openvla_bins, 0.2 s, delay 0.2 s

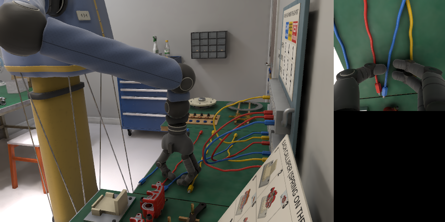R 36 238 929, 1 96 28, 86 13 -49, 13, tips 0 -19 159, 15 17 160, -15 17 160. Base. Camera 499, -5 -96 -29

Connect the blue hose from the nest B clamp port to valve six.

122 131 122 128 128 130 24 128 128 128 128 128 128 128 128 128 128 128 128
